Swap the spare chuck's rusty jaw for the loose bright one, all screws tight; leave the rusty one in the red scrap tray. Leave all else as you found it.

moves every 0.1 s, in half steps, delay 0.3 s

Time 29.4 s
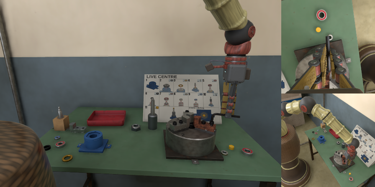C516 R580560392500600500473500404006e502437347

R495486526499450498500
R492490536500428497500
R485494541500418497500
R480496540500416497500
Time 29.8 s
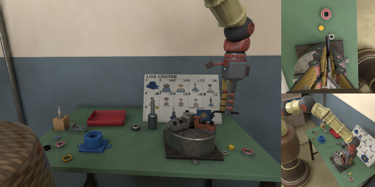C516 R580558395501600500494500400006e501436348

R475498536502416499500
R472498533503416498500
R469498528503416498500
R465500523502418499500
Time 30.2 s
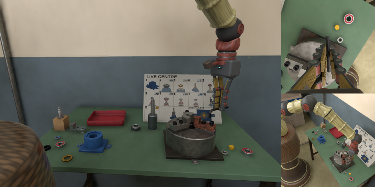C516 R577558404502600501553500415006e499437352

R463504517503418500500
R465504513503422500500
R473506507502442499500
R482506503502464499500
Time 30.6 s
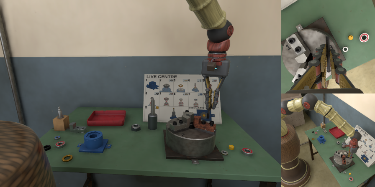C516 R570559410501600504592501462006e496436354

R489504498500482500500
R496498498
hold
hold
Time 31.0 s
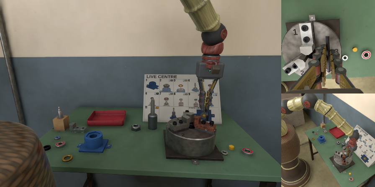C516 R566561411500600505600501492006e495435355

R486498501
R478500504
R482500503
R491500502
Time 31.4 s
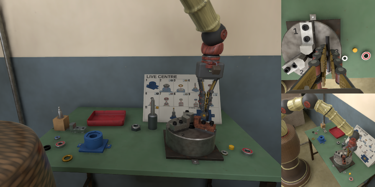C516 R565562411499600505600501492006e494435355

R496502498
R498502497
R496502498502498499500
R493502500502496499500
